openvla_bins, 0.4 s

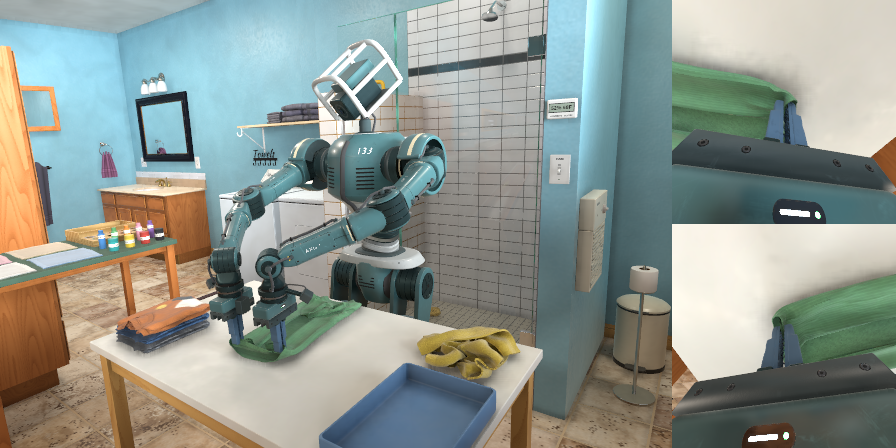R -250 289 1156, 9 97 24, 49 -25 83, 4. L -135 293 1100, 8 97 23, -50 24 -83, 4. Base. Camera 1382, -5 -98 -20

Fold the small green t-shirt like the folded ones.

132 101 131 122 128 132 15 132 102 131 122 127 132 16 128 128 128
